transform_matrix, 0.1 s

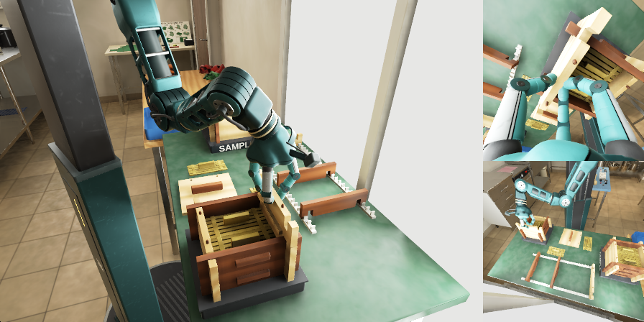R 112 -445 188, 0 -2 -100, -89 45 -1, 8, tips 0 -21 152, 7 4 148, -7 4 148. Base. Camera -263 -769 562, 58 64 -50, 73 -68 -2
matrix: -0.455 -0.890 0.003 0.112 -0.890 0.455 -0.020 -0.445 0.017 -0.012 -1.000 0.188; gripper: 0.008; thumb: 0.000 -0.021 0.152; index: 0.007 0.004 0.148; middle: -0.007 0.004 0.148
base: 0.000 0.000 0.000

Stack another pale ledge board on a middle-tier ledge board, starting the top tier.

matrix: -0.454 -0.891 0.003 0.112 -0.891 0.454 -0.020 -0.445 0.016 -0.011 -1.000 0.186; gripper: 0.000; thumb: 0.000 -0.001 0.142; index: 0.001 0.001 0.142; middle: -0.001 0.001 0.143
